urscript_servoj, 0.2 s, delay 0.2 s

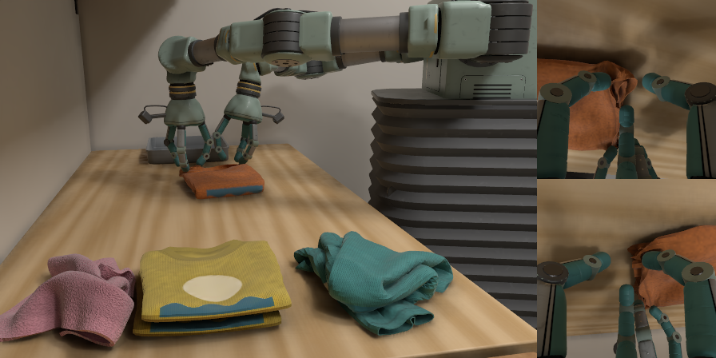R joints 80 22 -84 94 102 -95 18, 554 -32 46, 19 18 -96, 11 97 20, 39, tips 0 -28 147, 24 14 147, -24 14 147. L joints 90 -2 -106 33 -103 97 -23, 651 37 45, -2 -5 -100, 90 -44 0, 39, tips 0 28 147, 24 -13 147, -24 -14 147. Torso joints 262. Base. Camera 323 1147 289, 12 -96 -24, -99 -12 0
servoj([1.3914, 0.3880, -1.4625, 1.6406, 1.7751, -1.6568, 0.3114]) # right
rq_move(185) # right
set_thumb([0.000, -0.028, 0.147]) # right
set_index([0.024, 0.014, 0.147]) # right
set_middle([-0.024, 0.014, 0.147]) # right
servoj([1.5693, -0.0296, -1.8431, 0.5710, -1.8044, 1.6909, -0.3959]) # left
rq_move(185) # left
set_thumb([0.000, 0.028, 0.147]) # left
set_index([0.024, -0.013, 0.147]) # left
set_middle([-0.024, -0.014, 0.147]) # left
set_torso([0.262])
set_base([0.000, 0.000, 0.0000])

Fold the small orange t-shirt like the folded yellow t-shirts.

servoj([1.4650, 0.3583, -1.4858, 1.6598, 1.8319, -1.7155, 0.3648]) # right
rq_move(177) # right
set_thumb([0.000, -0.029, 0.147]) # right
set_index([0.026, 0.014, 0.147]) # right
set_middle([-0.025, 0.015, 0.147]) # right
servoj([1.6149, -0.0053, -1.8293, 0.6062, -1.7851, 1.7297, -0.4075]) # left
rq_move(176) # left
set_thumb([0.000, 0.029, 0.147]) # left
set_index([0.026, -0.015, 0.147]) # left
set_middle([-0.026, -0.015, 0.147]) # left
set_base([0.000, 0.000, -0.0001])
